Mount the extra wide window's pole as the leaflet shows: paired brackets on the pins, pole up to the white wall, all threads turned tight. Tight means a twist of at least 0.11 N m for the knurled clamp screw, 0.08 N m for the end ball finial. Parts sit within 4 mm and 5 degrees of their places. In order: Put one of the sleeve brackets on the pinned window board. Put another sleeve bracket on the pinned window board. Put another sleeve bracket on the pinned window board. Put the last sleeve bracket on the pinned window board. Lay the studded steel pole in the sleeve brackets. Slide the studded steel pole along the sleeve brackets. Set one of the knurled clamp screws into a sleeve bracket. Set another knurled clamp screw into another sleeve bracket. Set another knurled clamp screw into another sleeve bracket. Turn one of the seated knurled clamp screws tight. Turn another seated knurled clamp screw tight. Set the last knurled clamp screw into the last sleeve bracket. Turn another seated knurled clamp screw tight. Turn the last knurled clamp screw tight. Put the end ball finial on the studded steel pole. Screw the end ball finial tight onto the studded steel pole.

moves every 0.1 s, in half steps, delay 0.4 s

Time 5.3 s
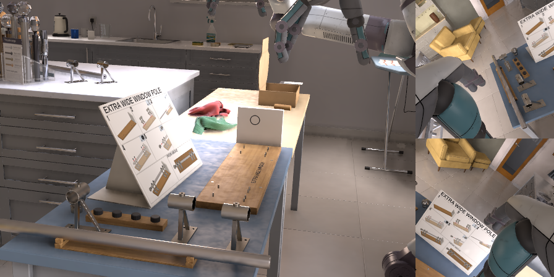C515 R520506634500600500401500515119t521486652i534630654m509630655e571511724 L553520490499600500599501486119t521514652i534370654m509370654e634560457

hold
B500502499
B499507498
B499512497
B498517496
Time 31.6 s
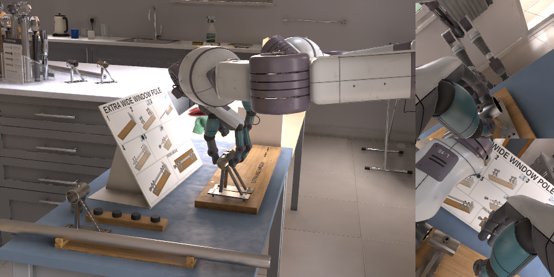C515 R522591622502600498403502524036t521530653i534586655m509586654e611554712 L514601588500600502403499525028t521466653i534418654m508418655e535537500

L498506500
hold
hold
L498498500
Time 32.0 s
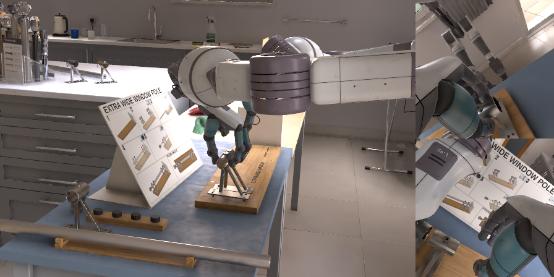C515 R522591622502600498403502524036t521530653i534586655m509586654e611554712 L514601587500600502403500525027t521465653i534418654m508418655e535537500

L498490500
L498490500
hold
hold
hold
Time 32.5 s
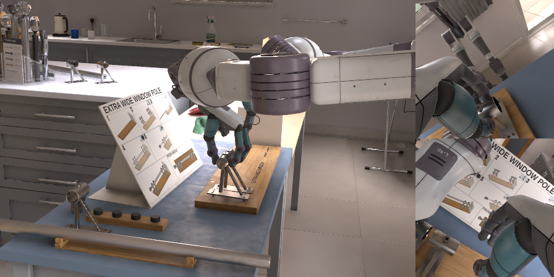C515 R522591622502600498403502524036t521530653i534586655m509586654e611554712 L514601587500600502403500525027t521465653i534418654m508418655e535537500

L500496500500496498500
L500496498499494494500
hold
hold
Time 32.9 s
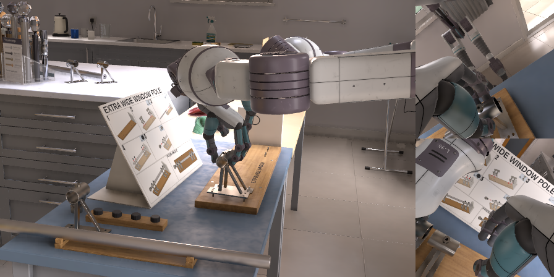C515 R522591622502600498403502524036t521530653i534586655m509586654e611554712 L513600587500600502403500525028t521466653i534418654m508418655e535536500

L500498500
hold
hold
L500500500
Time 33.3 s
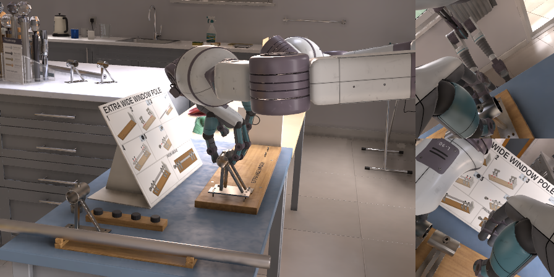C515 R522591622502600498403502524036t521530653i534586655m509586654e611554712 L513599587502600501403502522028t521466653i534418654m508418655e535537500

L498504502t502481495i499510498m500511496
L501508504e499500506
L501510506e501502504
L499506504e501500504
L496504501e500500502
L494504499
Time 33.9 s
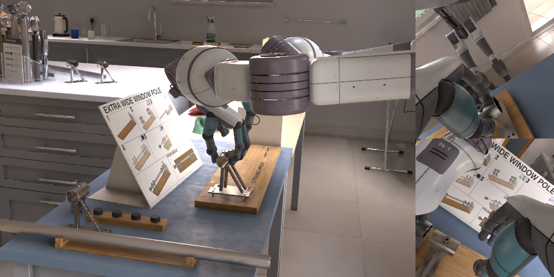C515 R522591622502600498403502524036t521530653i534586655m509586654e611554712 L513600587502600501403502522028t521466653i534418654m509418655e535537500

L495504497
L497504494
L498504492
L501504494
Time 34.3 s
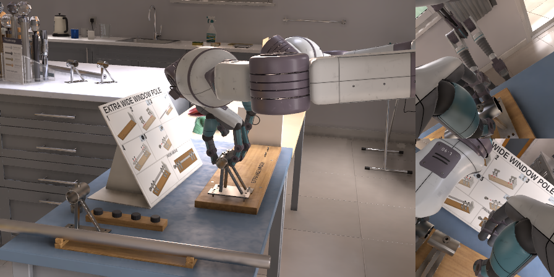C515 R522591622502600498403502524036t521530653i534586655m509586654e611553712 L513601588502600501403502523027t522466653i534418655m509418655e535537501

L503504495
L506504497
L506504499
L506504501
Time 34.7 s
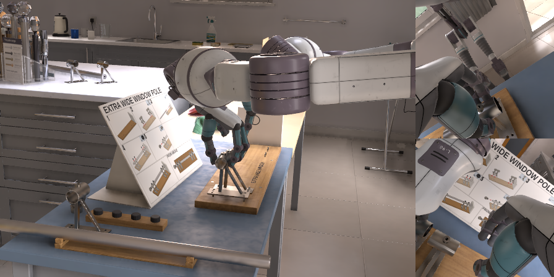C515 R522591622502600498403502524036t521530653i534586655m509586654e611554712 L513601587503600501403502523027t522466653i534418655m509418654e535537501

L505504503
L503504506
L501504506
L497504505
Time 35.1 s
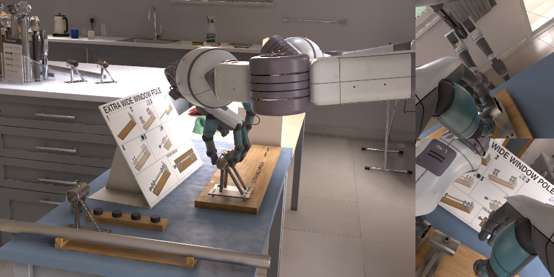C515 R522591622502600498403502524036t521530653i534586655m509586654e611554712 L513601587502600501403502523027t522466653i534418655m509418654e535537500

L494504503
L494504499t503481495
L495506495
hold
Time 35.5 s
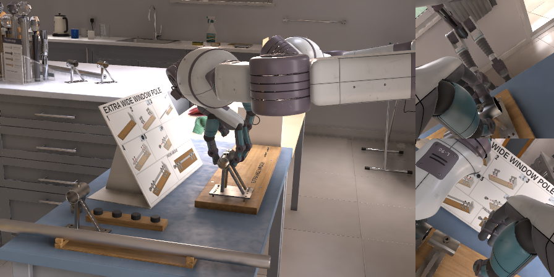C515 R522591622502600498403502524036t521530653i534586655m509586654e611554712 L514601588502600501403502523027t522466653i534418655m509418654e535537500

L498508498
hold
hold
L500508498
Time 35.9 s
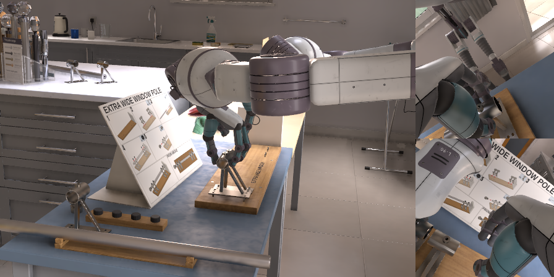C515 R522591622502600498403502524036t521530653i534586655m509586654e611554712 L514601588503600501403502523027t522466653i534418655m509418654e535537501

hold
L498506498
L498500498
L500492500
L500492500
hold
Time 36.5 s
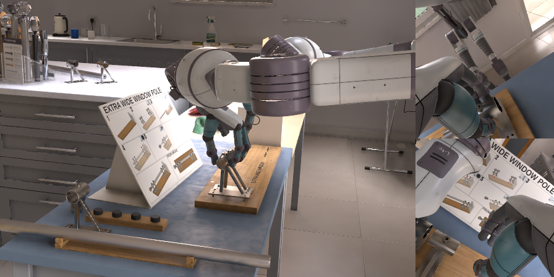C515 R522591622502600498403502524036t521530653i534586655m509586654e611554712 L513601587503600501403502523027t522466653i534419655m509419654e535538501

hold
hold
hold
L498498500500502498500e499484504
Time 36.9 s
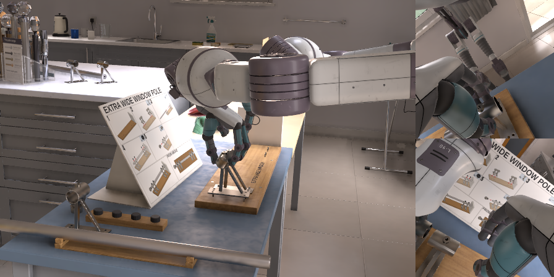C515 R522591622502600498403502524036t521530653i534586655m509586654e611554712 L513600587503600501403502523027t523466653i534418655m509419654e535537500

Le496478511
L501502506498502498500e497478515
L502508510e497484517
L497506507e498490511
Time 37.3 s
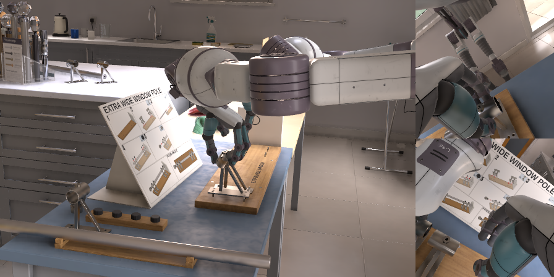C515 R522591622502600498403502524036t521530653i534586655m509586654e611554712 L513600587503600501403502523027t523466653i534418655m509419654e535537500

L494502499e499498504
L493502495e500500500
L493502493
L496504493
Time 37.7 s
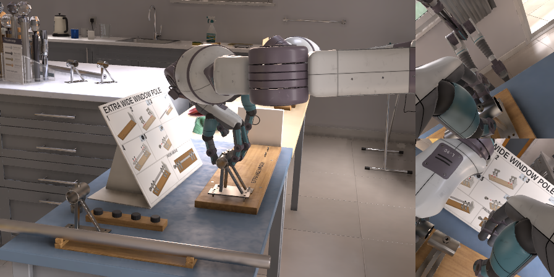C515 R522591622502600498403502524036t521530653i534586655m509586654e611554712 L513601589504600500403503524027t523466653i534418655m509419654e535533503

L500502490
L502502491
L505502493
L508502498
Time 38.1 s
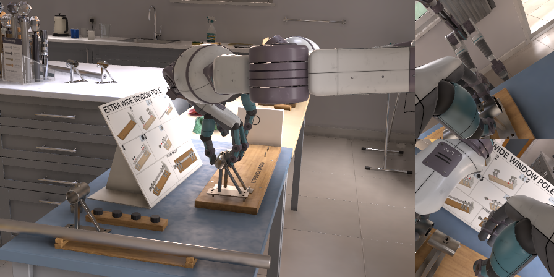C515 R522591622502600498403502524036t521530653i534586655m509586654e611554712 L512601588504600500403504524027t523466653i534418655m509419654e535533503

L510500500t500481495m499509497
L509498504
L507498505
L504500507
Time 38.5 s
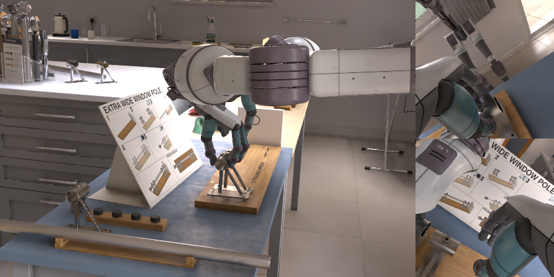C515 R522591622502600498403502524036t521530653i534586655m509586654e611554712 L513601586504600500403503524027t523466653i534418655m509419654e535533501

L502500508
L498498509
L495498505
L496500499
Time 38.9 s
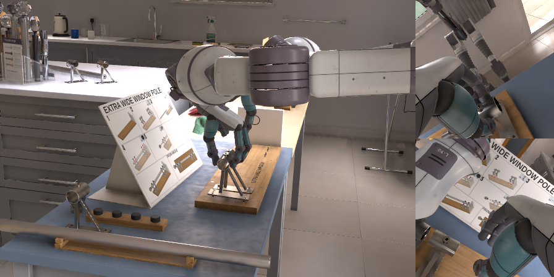C515 R522591622502600498403502524036t521530653i534586655m509586654e611554712 L514601587503600500403503524027t522466653i534418655m509418655e535533501

L496502493
hold
L500500498
L500500500
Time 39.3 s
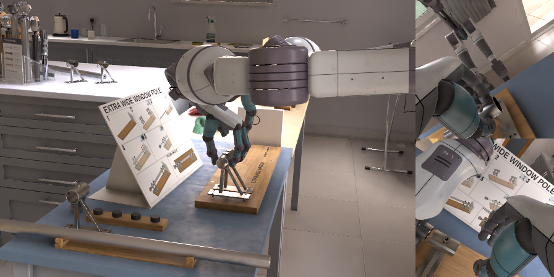C515 R522591622502600498403502524036t521530653i534586655m509586654e611554712 L514601588503600500403503524027t522466653i534418655m509418655e535533503

hold
hold
hold
R503496514t500497500i500503500m500504500 L500502500
R506490529500500498500 L500506500
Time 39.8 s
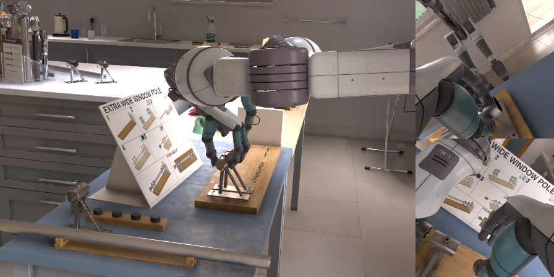C515 R522591622502600498403502524036t521530653i534586655m509586654e611554712 L513602587504600500403503524027t522466653i534418655m509418655e535534502

R509484555m500503500 L502508500e500498500
R506480574499500496500 L502508502t501486497i499507498m500507497
R500480596499502494500e557474540 L500504502t500495499i500503499m500503499
R493482607498502492500e559472539 Lt500501500i500499500m500499500
R481486610499500494500e551478531
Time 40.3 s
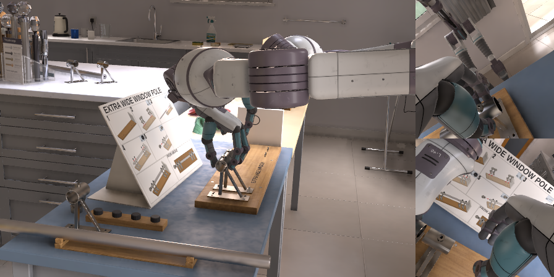C515 R523590625502600498403502524040t521528653i534588655m509589654e613553713 L513603587504600500403504524027t522466653i534418655m509418655e535534502

R474490605499500494500e541482524 Lt500501500i500499500m500499500
R469494604499500494500e530486517 Li500499500m500499500
R464496605499500494500e523486512 L500498500t500503500i500497500m500497500
R458498608499500494500e514490508 L500480500t500506500i500494500m500495500
